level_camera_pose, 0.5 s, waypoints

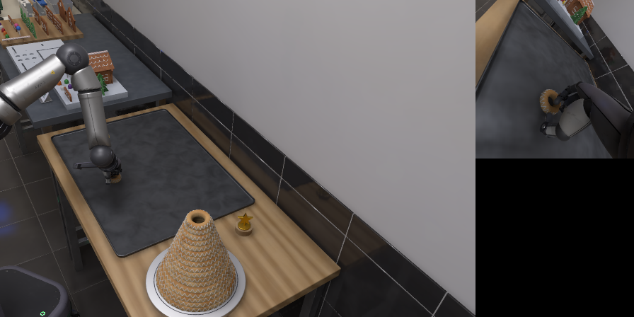R -354 999 1168, 0 100 0, 5 0 100, 12, tips 15 22 90, 14 57 92, 6 36 62, -9 34 55. Base. Camera 1022, 5 60 80, 100 -9 0
R411750542500600500505500600012t500500500i500500500m500500500r500500500 B500500500

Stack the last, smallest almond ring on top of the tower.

R411755543500600500505500600013i500499500r500500499
